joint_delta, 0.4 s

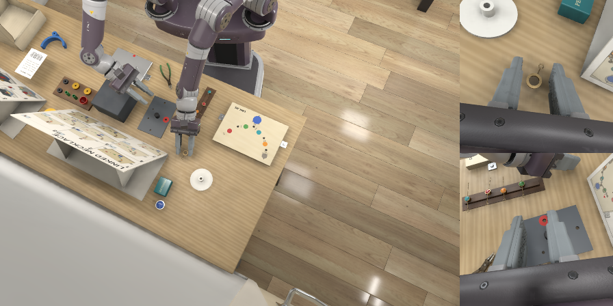R joints 20 6 39 96 -117 -59 -132, 455 -152 930, 28 70 -65, 93 -38 0, 27. L joints -28 28 42 76 -120 24 -39, 599 -7 826, 76 0 -65, -1 -100 0, 34. Torso joints 595. Base. Camera 977 290 2109, -29 -10 -95, -16 99 -5

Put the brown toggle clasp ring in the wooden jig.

R500500500500500500499500 L501505510491487502513500
